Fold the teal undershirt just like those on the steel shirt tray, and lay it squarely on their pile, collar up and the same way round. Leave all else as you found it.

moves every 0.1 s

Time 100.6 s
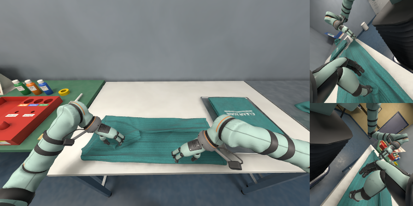C541 R527610291500600500400500500049t512509605i518571605m503570605e617576266 L453611309500600500400500500038t513486604i518435606m503435605e394605260 E500530

L502495500
hold
hold
B500499500
B502492500
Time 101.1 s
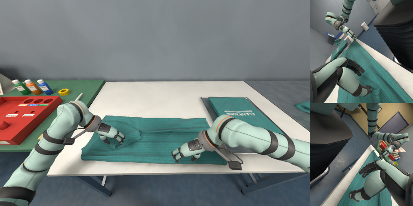C541 R527610291500600500400500500049t512509605i518571605m503570605e617576266 L453611309500600500400500500038t513486604i518435606m503435605e394605261 E500530

B505480500
B509466501
B511455501
B513448500
L502498499 B514446500
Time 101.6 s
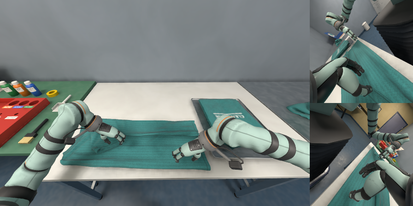C541 R527610291500600500400500500049t512509605i518571605m503570605e614576265 L453611309500600500400500500038t513486604i518435606m503435605e391605261 E500530

B513448501
B512454501
B510463500
B506476500
B502490500
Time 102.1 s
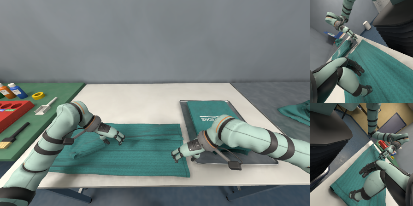C541 R526610291500600500400500500049t512509605i518571605m503570605e614576266 L452611309500600500400500500038t513486604i518435606m503435605e391604260 E500530

hold
hold
hold
hold
hold
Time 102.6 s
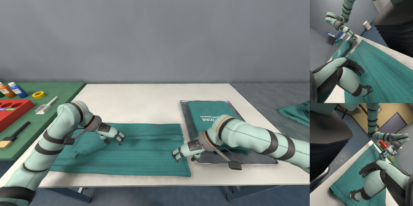C541 R527610291500600500400500500049t512509605i518571605m503570605e617576266 L453611309500600500400500500038t513486604i518435606m503435605e394605261 E500530

hold
hold
hold
hold
R500499499 L507499503
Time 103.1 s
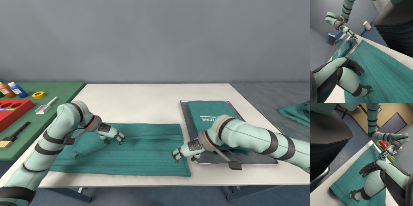C541 R527610291500600500400500500049t512509605i518571605m503570605e617576266 L454611309500600500400500500038t513486604i518435606m503435605e394605261 E500530

R500500498 L515499507t500501500i500499500m500499500
R500501498 L522499510
R500501497 L528498512t500502500i500498500m500498500
R500501497 L533498516t500501500e530502522
R500502497 L538499518t500502500i500498500m500498500e536502523
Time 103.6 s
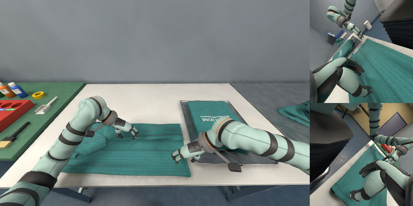C541 R527611290500600500400500500049t512509605i518571605m503570605e617577266 L469611317500600499400500500041t513487604i518434606m503434605e404605271 E500530

R500502497 L540499518e536500522
R499502496 L539499518t500502500i500498500m500498500e536499520
R499503496 L539499518e537498518
R499504497 L540500517t500502500i500498500m500498500e538496516
R499504497 L540500517e538494514
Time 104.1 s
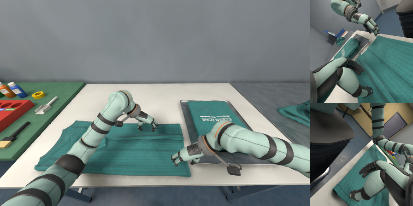C541 R527614289500600500400500500049t512509605i518571605m503570605e617578265 L491612327500600499400500500046t512490604i518431606m503431605e424603281 E500530

R498504497 L540500517t500502500e539492512
R498505497 L539502516e537490511
R498506497 L539504515501500500500i500499500m500499500e528484513
R497507497 L539507515e521478516
R497507497500501500500 L537510515501500499500e519476515
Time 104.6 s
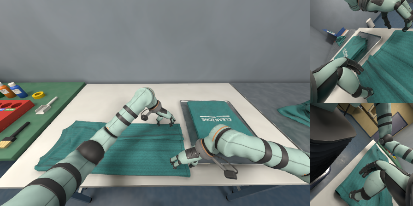C541 R526618287500600500400500500049t512509605i518571605m503570605e616581264 L513615337499600499400499500049t512491604i518430606m503430605e441595289 E500530

R497507497 L533512513e519478511
R497506497 L527512510e521484506
R497505498 L520510507
R497504499 L514508504
R498502499 L507504501
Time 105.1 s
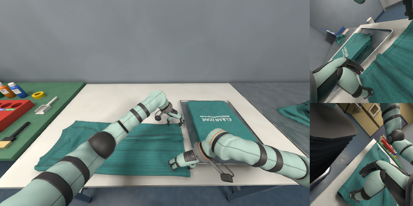C541 R524621287500600500400500500049t512509605i518571605m503570605e615584263 L526622341500600499400500500049t512491604i518430606m503430605e452587292 E500530

hold
hold
hold
R498504501 L496503500
R496510502 L494508501
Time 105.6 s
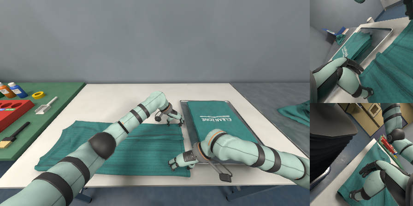C541 R524623287500600500400500501049t512509605i518571605m503570605e615585263 L525623342500600500400500500049t512491604i518430606m503430605e452587292 E500530

R497511501 L496510500
R499510500 L498509499
R499507499 L499507499
R499505499t500502500i500498500m500498500 L499505499t500499500i500502500m500502500
R498503499t501507500i500496500 L498502499t501495500
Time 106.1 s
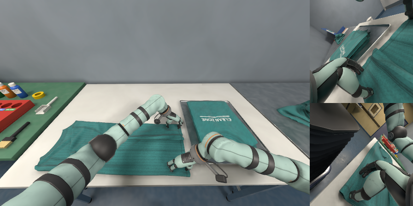C541 R524628288500600500400500501049t512508605i518570605m503569605e614589262 L525628342500600500400500500048t512491604i518430606m503431605e453589292 E500530

R498503499t501516498i500490499m500495499 L497501499t501488499i500507499m500504499
R498503500t503527495i500484498m500492499 L496501500t502479497i500513499m500507499
R497503500t503532491i500479496m500489498 Lt502471492i500520496m500511498
Rt502522493m500490498 L497501500t502477493i500517496m500510498
R498501500t501509498i499491498m500493500 L496500499t500491498i500509498m500507499
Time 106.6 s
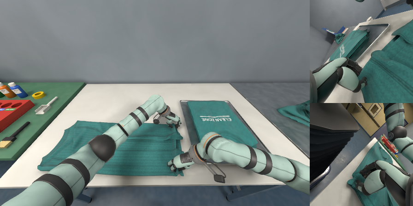C541 R522628288500600500400500500007t514535599i518554604m503557603e613589263 L524628342500600500400500500007t514464599i518447603m503443603e452589291 E500530

R498501499t500499501i499497499m500498501 Lt499502502i500502501m500503501
R498501499t500491503i500502501m500502502 L497499499t499504502i500501501
R498501499t499485504i500507502m500504502 L496500499t499506503i500499501m500499501
R497501499i501505502m500503502 L496500499t499509503i500497501
R497501499t499489503i500505502 L496500499t499511503i500496501m500498501
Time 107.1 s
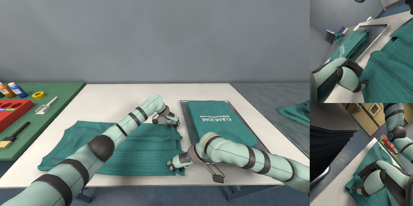C541 R521628288500600500400500501020t513524604i518556605m503557605e612590264 L522628342500600500400500500015t513472603i518445604m503444604e451590291 E500530

R497502500t500496501i500501501m500500501 L496501499t500508502i500498501m500500501
R497502500t500503500 L496501499t500506501
Rt501511498i500496499m500498500 Lt500501501i500501501m500502500
R498503500t502520494i500491497m500495498 L496501500t500496500i500502500
R497502500t503526489i500485494m500492497 L495501500t501485496i500508498m500504499
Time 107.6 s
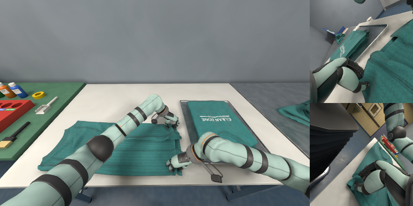C541 R520628288500600500400500500007t513533602i518551604m503554604e611590265 L521628342500600500400500500017t513474604i518445605m503444605e450590291 E500530

R497501499t503523489i499485494m501492497 Lt503475490i499516494m501508497
R497501499t503521490i499486495 L496501499t503473487i499518493m501510496
R497501499i499486495m500493498 L496500499m500508497
R497501499t503522489i500485494m500492498 L496500499i500516494
R497501499t503523488 L496500499t503479489m500507497
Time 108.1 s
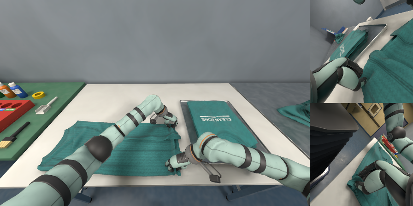C541 R519628288500600500400500501004t513534602i518549604m503552604e610591265 L520628342500600500400500500002t513464601i518449604m503450603e448591291 E500530

R497501499i499484493m501491497 L496500499i500517493
R497501499t503524488 L496500499t503478488m501508497
R497501499 Li498518493
R497501500m500492497 Lt502477488
Lm500508497
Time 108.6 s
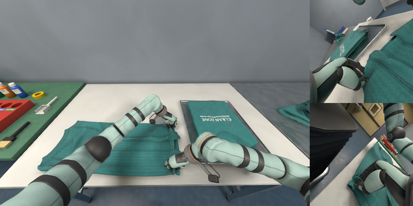C541 R518628288500600500400500500004t512533602i513549603m504551604e609591266 L519628342500600500400500500002t516466602i524452604m504451604e448591291 E500530

L498501500t501475487m500509496
hold
Rt505525487i503484493
Lt501474486m499510496
L498500499
R498496499 L497496499
R497491499500500499500 L495491500501500499500i492516493
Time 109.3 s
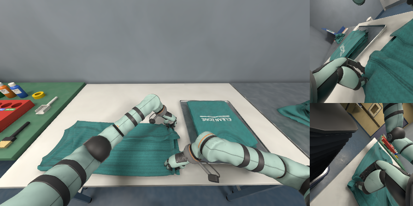C541 R518627288500600500400500500004t512534602i514550604m504551604e609591266 L519627342500600500400500500001t515465603i524452604m503452605e447591291 E500530

R493485499500500498500i503483493m500491496 L492484500501500498500
R489480499500500498500 L489479499500500498500t503474486i495518492
R486476499500500498500 L486476498500500498500i501520491
R483474499500500498500t503526487 L483475499500500498500m501509496
R481475500500500498500e480489524 L481475500499500498500
